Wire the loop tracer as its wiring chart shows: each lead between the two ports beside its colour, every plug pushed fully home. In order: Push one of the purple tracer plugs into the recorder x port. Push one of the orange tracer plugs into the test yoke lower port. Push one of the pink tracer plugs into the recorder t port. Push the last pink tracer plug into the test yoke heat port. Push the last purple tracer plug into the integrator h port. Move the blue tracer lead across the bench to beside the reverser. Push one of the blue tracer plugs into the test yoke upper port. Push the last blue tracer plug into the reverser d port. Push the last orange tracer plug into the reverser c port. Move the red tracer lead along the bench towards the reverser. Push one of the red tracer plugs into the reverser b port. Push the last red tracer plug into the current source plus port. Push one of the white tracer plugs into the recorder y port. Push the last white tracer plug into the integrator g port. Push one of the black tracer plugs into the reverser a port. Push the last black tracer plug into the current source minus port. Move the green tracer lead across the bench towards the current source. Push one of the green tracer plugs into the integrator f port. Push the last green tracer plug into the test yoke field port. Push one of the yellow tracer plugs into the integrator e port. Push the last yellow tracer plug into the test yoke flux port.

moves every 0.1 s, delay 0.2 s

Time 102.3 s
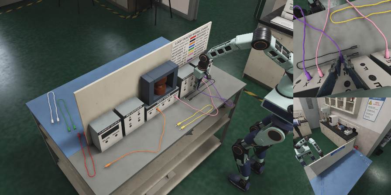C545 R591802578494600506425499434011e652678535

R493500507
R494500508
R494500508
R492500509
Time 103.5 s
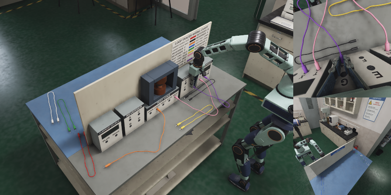C545 R586802584497600504425500433011e647684539

R499500502
R500500501502500502500
hold
hold
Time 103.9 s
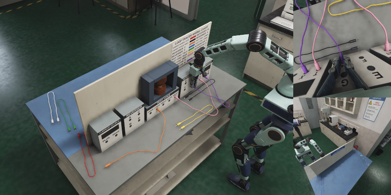C545 R586802584495600505425500434011e648683538

R500499501500500500514
R500499501500500500513
hold
hold
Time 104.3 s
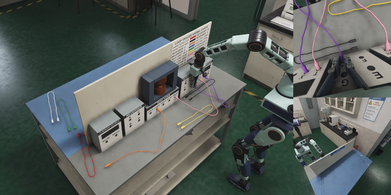C545 R586801584495600506425500433017e649682538

R500499499
R503489498
R508477498501500501500
R519467501503499503500
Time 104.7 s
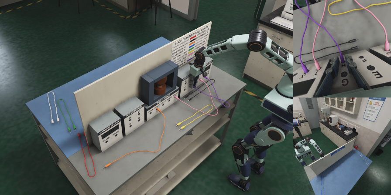C545 R586801584495600506425500433024e649682538

R530465506504498504500
R538465513505497505500
R543467519507496506500
R542468525507495506500
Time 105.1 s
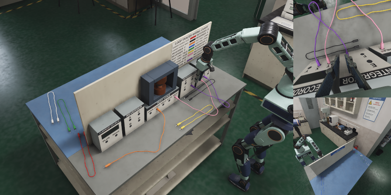C545 R596787585489599510427499432024e659670535

R539468532507496506500
R531470540506496506500e537480510
R525472545505496506500
R520477550505496505500
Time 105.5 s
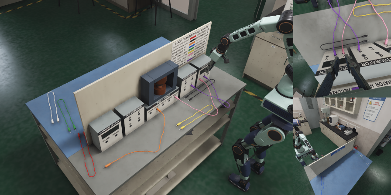C545 R613773597478595520432499427024e679654536

R518483554505496505500
R515491555504496506500
R515498557504496507500
R511508557505496507500
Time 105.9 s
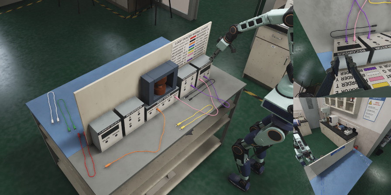C545 R622764619468592524437498423024e689650545

R507515557505496507500
R500521554505496507500e497518547
R493526553505496508500e497524550
R483528550505496507500e496529551
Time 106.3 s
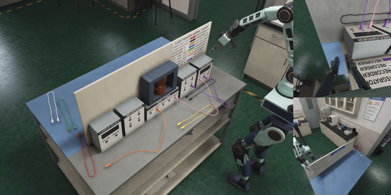C545 R626768644457586527442497419024e691654561

R476528547504497507500e495533549
R469528543504497507500e493538545
R465528541505497506500e492542542
R463527538506498507500e494543538
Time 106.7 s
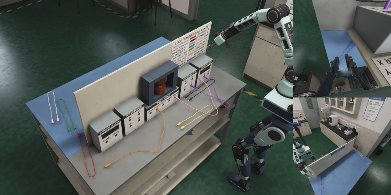C545 R618780665448580530447496416024e688666582

R462528536506499508500e496546536
R460529533506500507500
R459526530506500506500
R460522522505500504500
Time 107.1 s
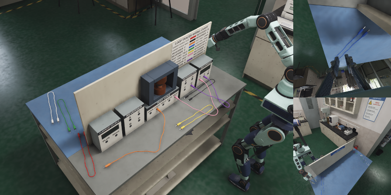C545 R603792682440572533450498414024e684685599

R463518516503501503500
R468513510
R474510507501500501500
R484506502
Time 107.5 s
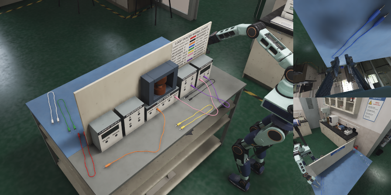C545 R588801692436568537449500414024e676705605

hold
hold
hold
hold
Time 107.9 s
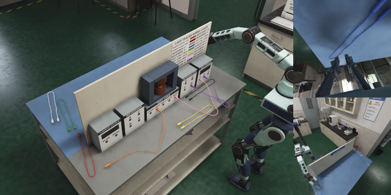C545 R583803693436567537450500414024e671713604

R499500500
R499503500
R497508500
R496513500
R497516500
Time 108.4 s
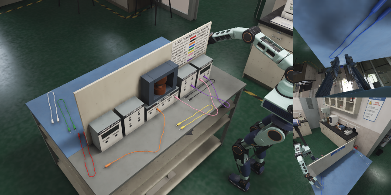C545 R583804693436567537449500414024e671713604

R498517500
R499515501
R499513500
R500509500
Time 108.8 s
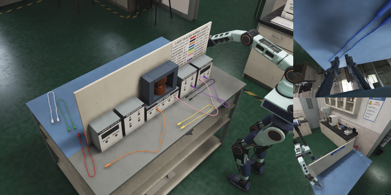C545 R581810693436567537450500414024e670719605

R500506500
hold
hold
hold
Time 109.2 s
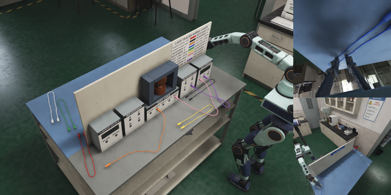C545 R581814693436567537450500414024e670722606

R500501500
R500503500
R500505500
R500505500
R500505500
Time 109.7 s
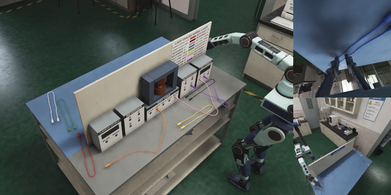C545 R581815693436567537450500414024e670723606

R500504500
R500500500
hold
hold
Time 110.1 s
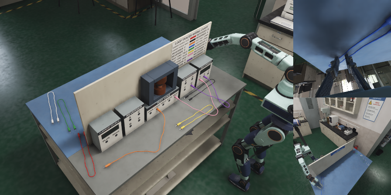C545 R581816693436567538450500414024e671724606

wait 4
R500501500
hold
hold
R500501500500500500476
hold
hold
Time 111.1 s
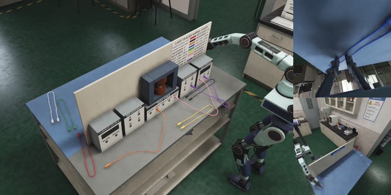C545 R581816693436567538450500414024e670724606

hold
hold
hold
hold
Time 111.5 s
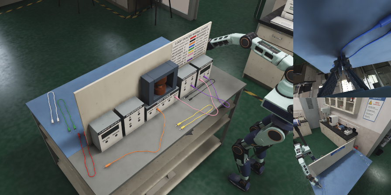C545 R581816693436567537450500414003e671724606

hold
R500487500
R502472499
R506457498
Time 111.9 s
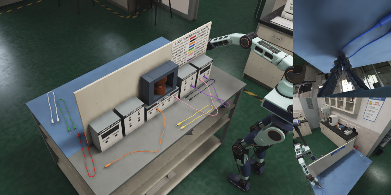C545 R581816693436567537450500414003e671724606

R510450497499500499500
R514444497499501498500
R516440496499501498500
R517440495498501498500
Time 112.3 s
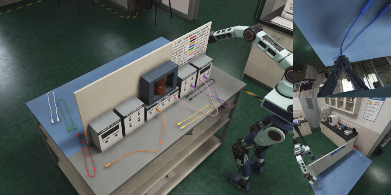C545 R584797692436567538449500414003e672709604

R517441495e504459476
R517441495499501498500
R515440494
R515439494499501498500
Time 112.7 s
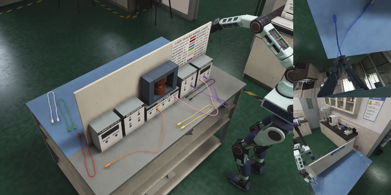C545 R592771690438569538448500415003e675689595

R515440495
R514439495498500499500
R513440494498500499500
R513438494499501498500
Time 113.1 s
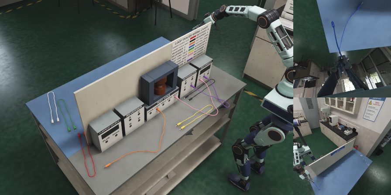C545 R598745688440571538446500416003e678675586

R513438493499501498500
R513439492e505489490
R514440491499500498500
R515440487498500498500
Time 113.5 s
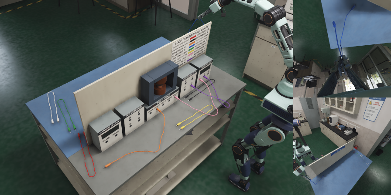C545 R604719685443573538445500416003e682668580

R518443484498500497500
R523448479498500496500
R529453472497500495500
R534463465495500494500
